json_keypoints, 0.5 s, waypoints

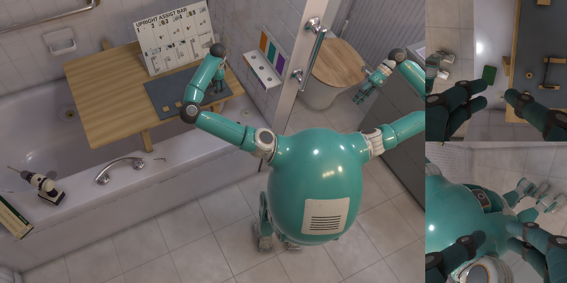R 287 -212 1078, -42 60 -69, 40 -56 -73, 24, tips 0 -21 145, 12 20 147, -12 20 147. L 455 403 987, 0 0 -100, 92 38 0, 20, tips 0 19 146, 12 -18 147, -12 -18 146. Base. Camera -680 500 2329, 52 -4 -85, -5 -100 2
{"right": {"points": [337.4, -283.1, 1159.8, 278.5, -199.5, 1093.4, 295.9, -223.7, 1061.7], "thumb": [0.0, -20.8, 145.2], "index": [11.5, 19.9, 146.7], "middle": [-11.5, 19.8, 146.7]}, "left": {"points": [454.9, 402.9, 1106.9, 473.3, 411.1, 987.0, 436.4, 395.8, 986.9], "thumb": [0.0, 18.8, 145.5], "index": [11.5, -18.4, 147.2], "middle": [-11.5, -18.1, 146.4]}, "base": [0.0, 0.0, 0.000]}

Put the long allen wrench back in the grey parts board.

{"done": true}
